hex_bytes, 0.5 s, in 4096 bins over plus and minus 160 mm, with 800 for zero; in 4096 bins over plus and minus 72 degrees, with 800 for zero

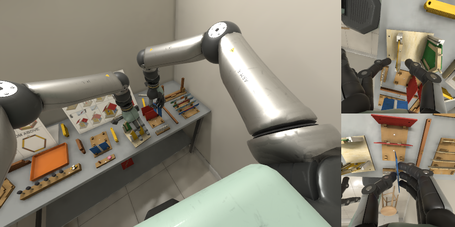R -82 515 529, 3 100 3, 74 -5 67, 2, tips 0 -11 144, 23 7 147, 0 9 147, -23 7 146. L -203 571 410, 7 100 -6, -68 9 73, 29, tips 0 24 145, 23 -102 129, 0 -23 146, -23 -100 132. Base. Camera 682, 0 74 67, 100 0 0

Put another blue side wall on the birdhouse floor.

7FC8037FF800800800FFF800800800800800800800800800800800800A6687E5BF7DF80583BAFA80080F8008008008008007EB80080080980E800800800
